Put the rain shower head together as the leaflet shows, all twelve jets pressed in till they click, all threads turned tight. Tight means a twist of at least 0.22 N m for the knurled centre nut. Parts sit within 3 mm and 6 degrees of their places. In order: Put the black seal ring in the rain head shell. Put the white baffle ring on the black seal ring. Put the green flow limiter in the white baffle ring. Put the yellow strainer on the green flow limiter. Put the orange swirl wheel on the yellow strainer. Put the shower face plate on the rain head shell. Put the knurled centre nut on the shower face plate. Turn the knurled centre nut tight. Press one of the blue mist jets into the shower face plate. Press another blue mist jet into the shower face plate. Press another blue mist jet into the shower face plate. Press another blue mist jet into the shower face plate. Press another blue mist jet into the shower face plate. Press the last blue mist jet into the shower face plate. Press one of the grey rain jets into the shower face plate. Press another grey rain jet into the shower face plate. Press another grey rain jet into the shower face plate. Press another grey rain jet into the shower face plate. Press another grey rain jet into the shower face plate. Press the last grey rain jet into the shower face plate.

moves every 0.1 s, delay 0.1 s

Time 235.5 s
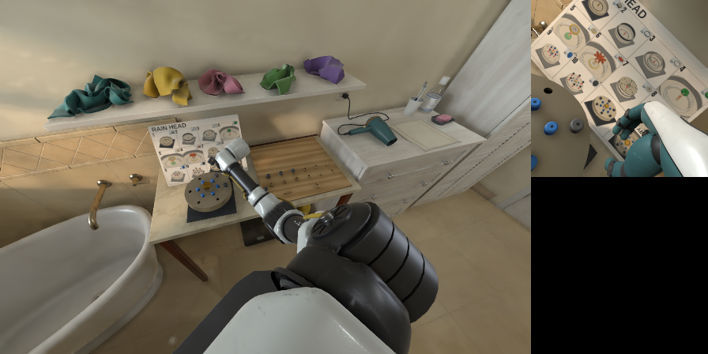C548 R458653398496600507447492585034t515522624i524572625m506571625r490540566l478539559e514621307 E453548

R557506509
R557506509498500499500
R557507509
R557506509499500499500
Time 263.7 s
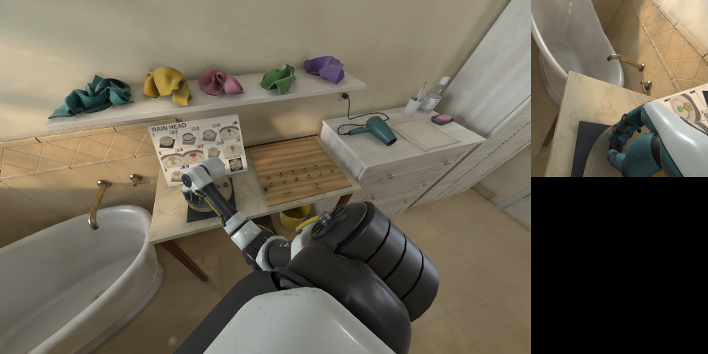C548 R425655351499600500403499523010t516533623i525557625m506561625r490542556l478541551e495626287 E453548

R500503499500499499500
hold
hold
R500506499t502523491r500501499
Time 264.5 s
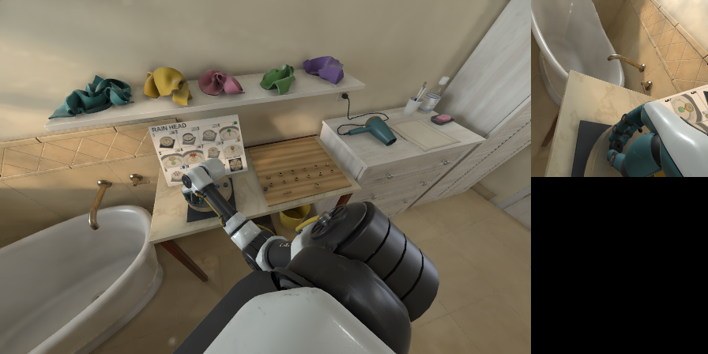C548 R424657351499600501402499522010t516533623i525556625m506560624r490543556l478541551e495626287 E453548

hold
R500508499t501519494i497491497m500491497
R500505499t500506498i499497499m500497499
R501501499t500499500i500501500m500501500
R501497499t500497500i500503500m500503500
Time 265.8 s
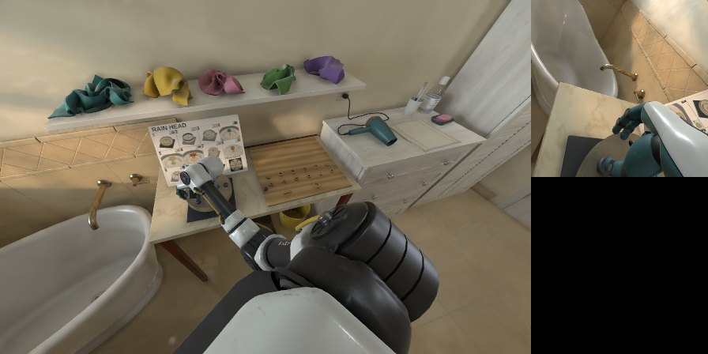C548 R419652352490599502403490522034t515522625i524572625m506571625r490540562l478540558e494626287 E453548

R501509498r500500502
R500508498r500500502l500500501
R499502499r500500502
R500495499t500498500
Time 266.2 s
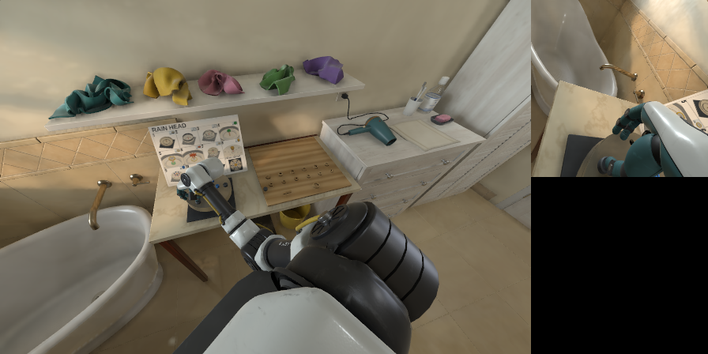C548 R419653353490599503403490522033t515524624i524571625m506571625r490540565l478539559e493626288 E453548

R506488501500501500500
R515483504500502500500t500499500
R528483508500503500500
R538485512500504499500
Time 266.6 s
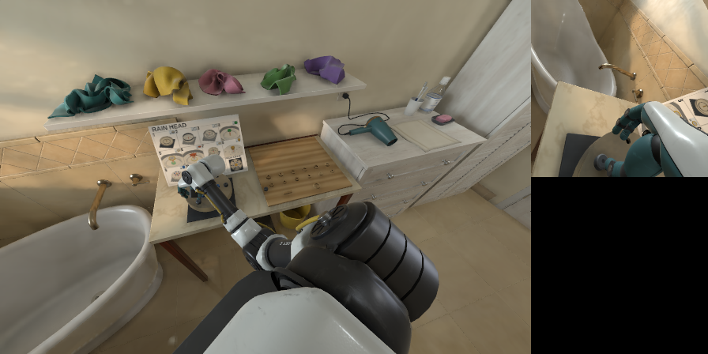C548 R424649354490600503403490524035t515522624i524572625m506571625r490540566l478539559e499627289 E453548

R546487515499504498500
R551489517499505498500
R553497518499505498500
R553505518499505498500
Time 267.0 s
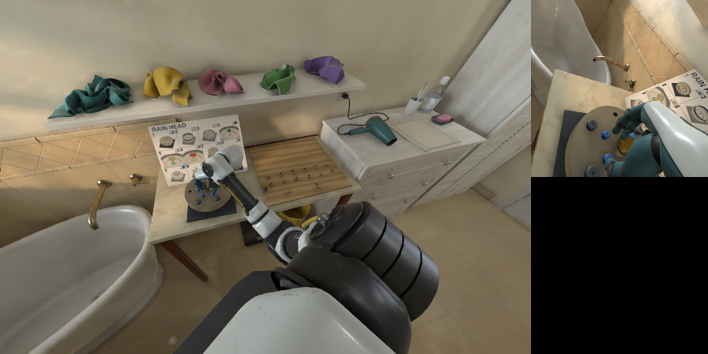C548 R443645360493600503405492530035t515522624i524571625m506571625r490540566l478539559e519627298 E453548

R552511518499505498500
R552514518499505498500
R551518517499505498500
R549520517500505498500
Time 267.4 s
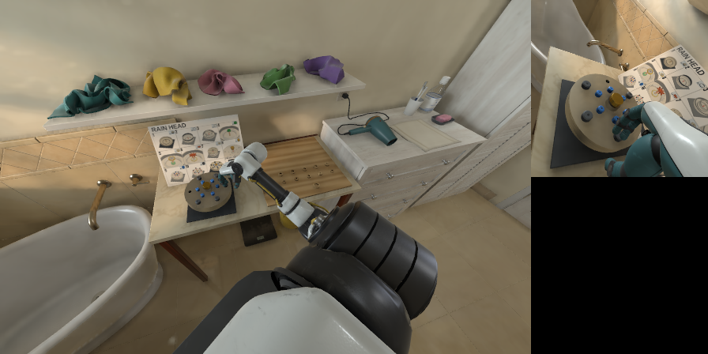C548 R464650368496600501407495537035t515522624i524571625m506571625r490540566l478539559e545620304 E453548

R549521517500505498500
R548521517499505498500
R544519515499504498500
R538517513500504499500
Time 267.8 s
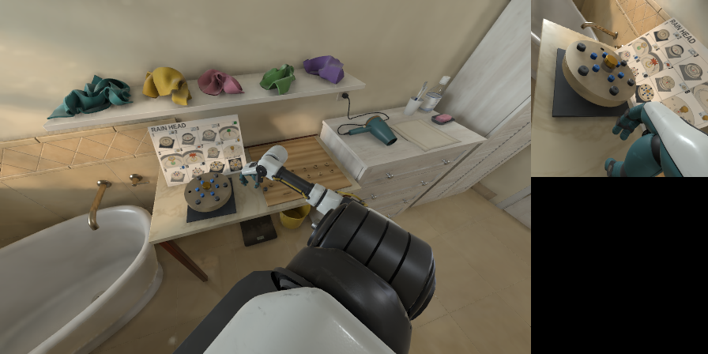C548 R484659375498600500410498543035t515522624i524571625m506571625r490540566l478539559e562609306 E453548

R530513510500503499500
R523509508500502499500
R512504504
R504501501
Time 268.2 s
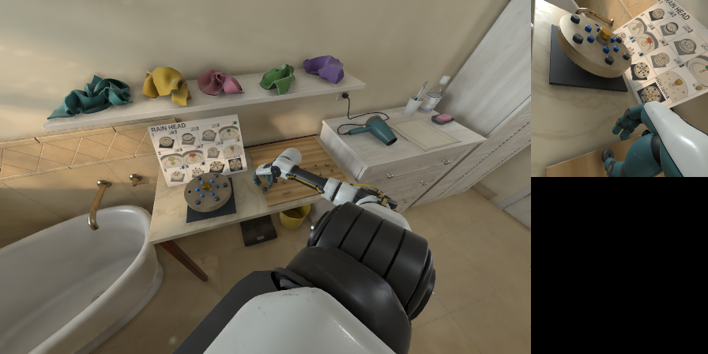C548 R496664379499600500411499546035t515522624i524571625m506571625r490540566l478539559e568603307 E453548

hold
hold
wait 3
R498499499
hold
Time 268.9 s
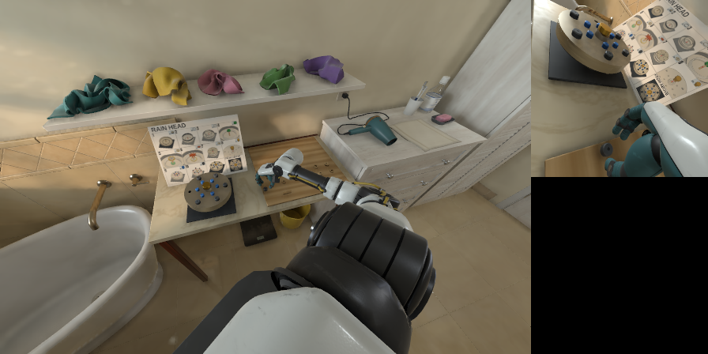C548 R497665379500600500411500546035t515522624i524571625m506571625r490540566l478539559e568603307 E453548

hold
hold
R499507499t500505500i500496500m500495500
R499515498
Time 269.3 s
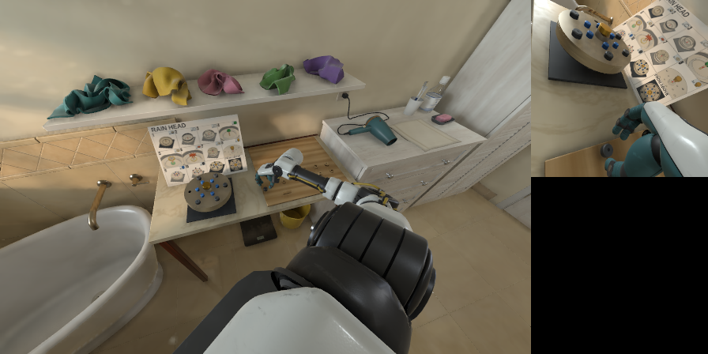C548 R496665380500600500411500546034t515522624i524571625m506571625r490540566l478539559e567604307 E453548

R499517498i500496500m500495500
R499513500t500504500i500496500m500495500
R499507500t500504500i500496500m500495500
Rt500504500i500496500m500495500
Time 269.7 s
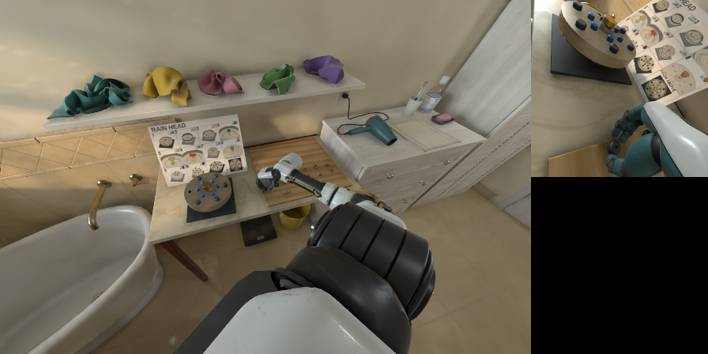C548 R496672379500600500411500546022t515528624i524566625m506564625r490540566l478539559e563609305 E453548

Rt500504500i500496500m500495500
Rt500499500i500496500m501500500
Ri500496500m500500499
Ri500495500
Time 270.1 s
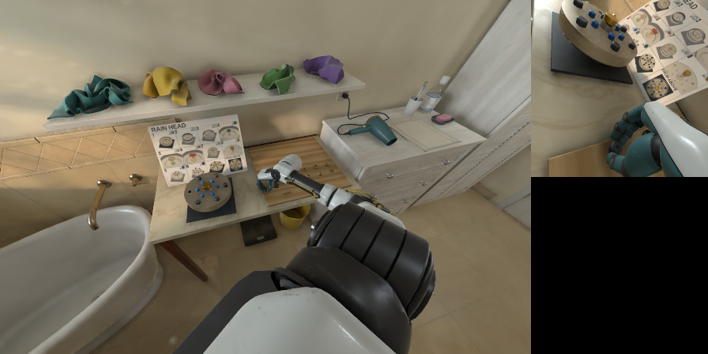C548 R496672379500600500411499546017t515529625i524561625m507562626r490540566l478539559e563609305 E453548

Ri500495500
Ri500495500
Rt501506499i499498499m500498500
R500495499t501512497i498497498m500496498r500500497l501500498
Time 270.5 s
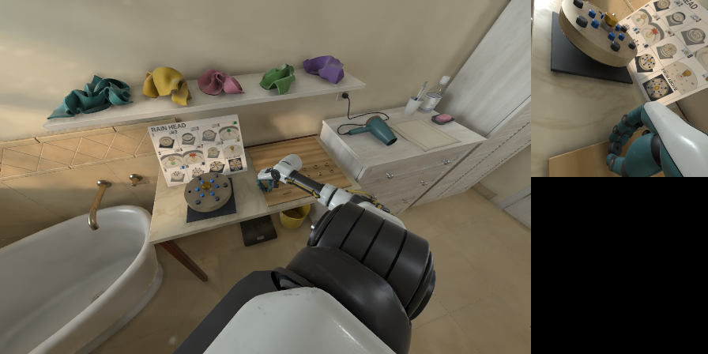C548 R496672379500600500411500546016t515528624i525556626m506561625r490540566l478539559e564609305 E453548

R500489499t501515496i498496498m500495498
R495485499i499494498m500495498r500500497l501500497
R487486497t501515496i499492497m500494498r500500497
R478485496t502517495i498490497m500492497l500500498
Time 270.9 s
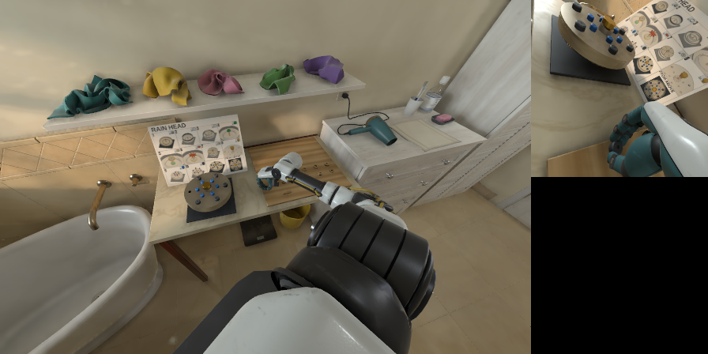C548 R495668379500600500411500546013t515531624i524558625m506561625r490540563l479540557e564608306 E453548

R470482494i498491496r500500497l500500498
R462478493t502518494i498490496m499491496r500500497l500500498
R455474491l500501498
R451471491r500501497l500501498
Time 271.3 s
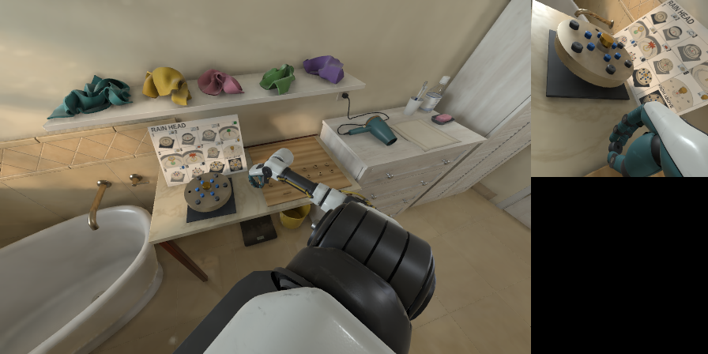C548 R482661377500600500411500546012t515531624i524557625m506560625r491540559l479540554e553615305 E453548

R450471491
R450471491l500501498
R450471490r499501499
R450475490
